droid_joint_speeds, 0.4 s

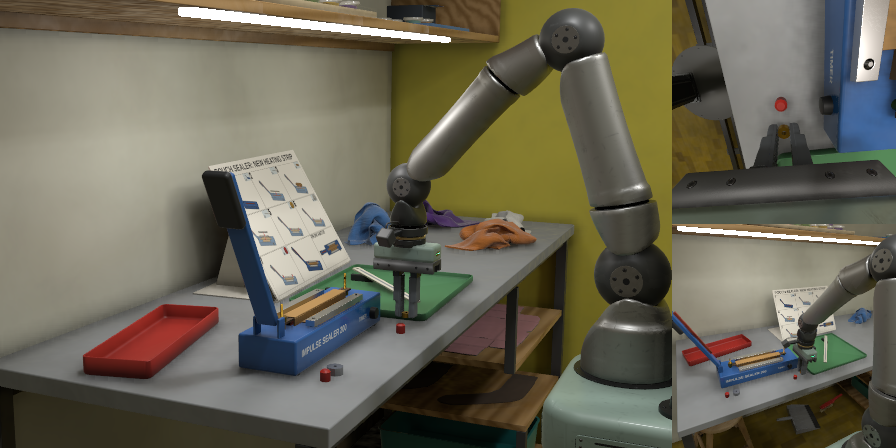R joints 3 12 2 127 0 42 -90, 421 -6 34, 0 0 -100, 100 0 0, 14. Torso joints 387. Camera -116 1472 452, 41 -90 -17, -91 -42 1

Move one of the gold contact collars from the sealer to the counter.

[0.00, 0.09, 0.00, 0.05, -0.01, -0.14, -0.01, 0.70, 0.000]
